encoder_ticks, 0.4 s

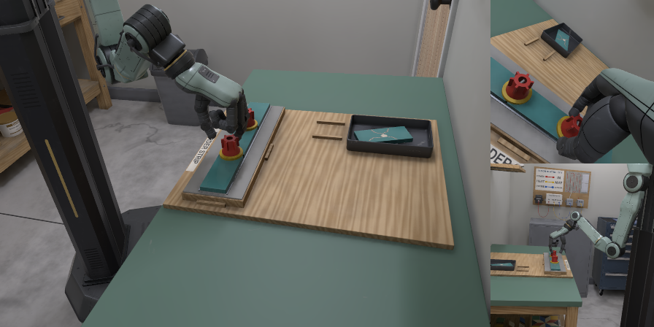R joints 67 5 119 26 -96 -37, 351 -370 88, 0 0 -100, 94 -35 0, 23, tips 20 26 148, 20 84 150, 8 53 89, -13 48 80. Torso joints 688. Camera 327 -1161 555, 6 82 -57, 99 -13 -7
2806,2104,3399,2341,960,1626,23,20,26,148,20,84,150,8,53,89,-13,48,80,688

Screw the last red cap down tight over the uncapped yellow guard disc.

2809,2133,3351,2351,969,1599,25,20,26,148,19,88,150,8,53,89,-13,48,80,688
